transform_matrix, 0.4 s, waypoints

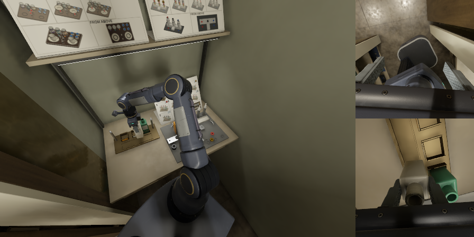R 552 -206 153, -1 1 -100, 85 -53 -2, 45. L 169 385 390, 0 0 -100, 82 -57 0, 110. Base. Head -45 48. Camera 27 -56 778, 47 -47 -75, -71 -70 0
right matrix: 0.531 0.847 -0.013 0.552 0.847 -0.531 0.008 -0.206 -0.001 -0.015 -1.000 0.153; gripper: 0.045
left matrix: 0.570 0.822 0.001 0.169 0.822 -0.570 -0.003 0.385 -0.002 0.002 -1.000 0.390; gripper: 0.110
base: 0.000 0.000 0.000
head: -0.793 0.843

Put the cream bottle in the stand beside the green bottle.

right matrix: 0.368 0.930 -0.005 0.619 0.930 -0.368 0.000 -0.198 -0.001 -0.004 -1.000 0.153; gripper: 0.036
left matrix: 0.570 0.822 0.000 0.169 0.822 -0.570 -0.003 0.385 -0.003 0.002 -1.000 0.390
